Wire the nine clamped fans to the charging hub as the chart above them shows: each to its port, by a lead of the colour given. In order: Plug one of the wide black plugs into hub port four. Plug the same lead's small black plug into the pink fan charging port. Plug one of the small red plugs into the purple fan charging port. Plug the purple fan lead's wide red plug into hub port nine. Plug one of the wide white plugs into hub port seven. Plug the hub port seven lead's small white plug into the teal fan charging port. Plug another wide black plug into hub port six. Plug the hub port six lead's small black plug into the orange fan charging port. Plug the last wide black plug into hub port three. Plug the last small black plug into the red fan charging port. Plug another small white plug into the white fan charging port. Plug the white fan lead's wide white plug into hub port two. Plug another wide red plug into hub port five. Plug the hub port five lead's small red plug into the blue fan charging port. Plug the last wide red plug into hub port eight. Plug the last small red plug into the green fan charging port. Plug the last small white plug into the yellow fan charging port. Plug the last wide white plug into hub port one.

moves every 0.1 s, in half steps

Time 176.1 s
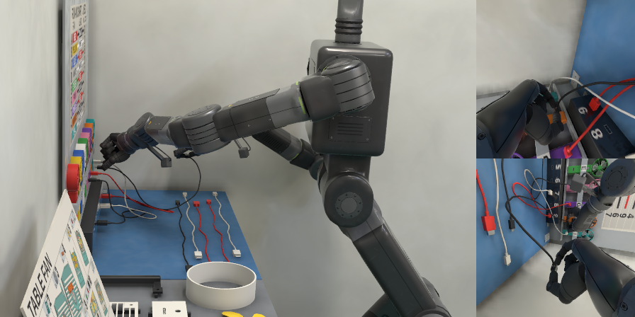C513 R464614752458565564417500445005t519533607i520560607m507546562r490544556l478542551e568615763 L408620723424565493510500401002t518465606i518442608m507455562r490456555l478458551e485571637

Rt500509496i500490494 L488496495504500501500
L488496495506500500500
L490496495507500502500
L494496494
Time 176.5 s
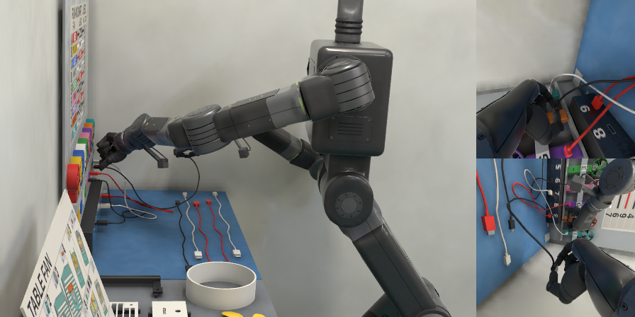C513 R464614752458565564417500445005t519532607i518560607m507546562r490544556l478542551e568615763 L405620722424564495510504401002t518465606i518442607m507455562r490456555l478458551e485571637

L496498493
L495498497t501488494i502511494r500500501l501500500
L494498500t501486492i503513492
L494498495t501483491i503515491
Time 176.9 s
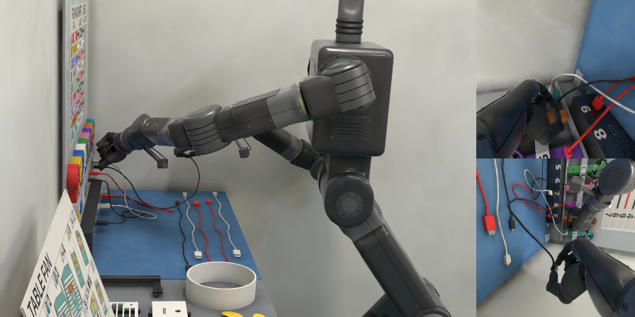C513 R465614752458564564417499445005t519532607i518560607m507546562r490544556l478542551e568615763 L405619723423564496510505401002t519465606i518442607m507455562r490456556l478458551e485571637

L493500492t502481489i504517489
L491502492t502479487i504519487
L491502497t502478486i504520486
L491502490507502502500
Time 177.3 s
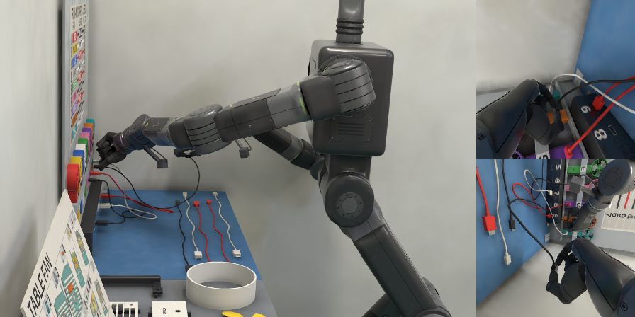C513 R465614752457564564417499445005t519532607i518560607m507546562r490544556l478542551e568615763 L405620723423564496510505401002t519465606i519441607m507455562r490456556l478458551e485571638

L491504484513506502500
L489508487511502501500
L487508493504494499500
L485500499491490499500
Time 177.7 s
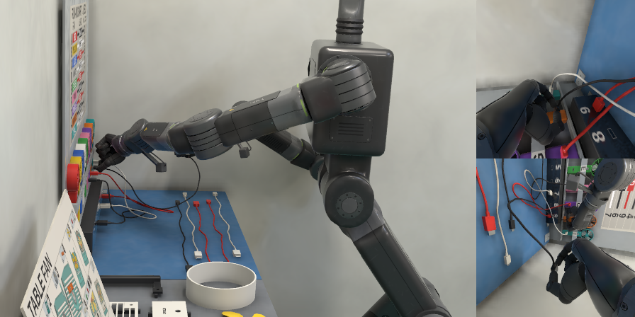C513 R465614752457564564417499445005t519532607i518560607m507546562r490544556l478542551e568615763 L405620723423564500509511401002t519465606i519441607m507455562r490456556l478458551e486574636

L485492499482490497500
L485498492478496496500
L485506486478502496500
L486504488485508498500
